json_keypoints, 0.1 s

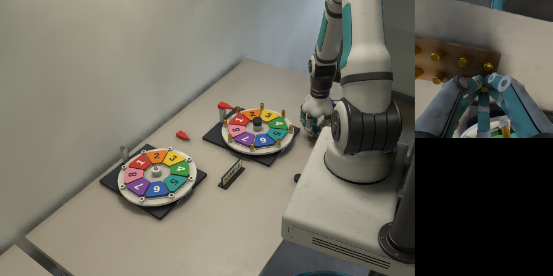R 234 -362 38, 0 0 -100, 79 61 0, 10, tips 0 -12 148, 12 -4 148, 8 11 148, -8 11 147, -12 -4 148. Base. Camera 13 726 912, 40 -67 -63, -89 -46 -7
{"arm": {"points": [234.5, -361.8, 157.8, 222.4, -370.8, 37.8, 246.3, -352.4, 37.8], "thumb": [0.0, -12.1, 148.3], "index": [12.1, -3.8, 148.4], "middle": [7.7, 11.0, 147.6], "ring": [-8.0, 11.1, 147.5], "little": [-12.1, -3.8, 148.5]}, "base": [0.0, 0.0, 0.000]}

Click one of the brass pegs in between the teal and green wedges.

{"arm": {"points": [234.4, -361.4, 157.7, 226.3, -367.3, 37.7, 242.1, -355.1, 37.7], "thumb": [0.0, -1.3, 140.6], "index": [-3.4, 1.1, 137.4], "middle": [-0.3, -1.0, 137.6], "ring": [0.5, -0.4, 138.0], "little": [3.3, 1.2, 137.3]}, "base": [-0.2, 0.0, 0.000]}
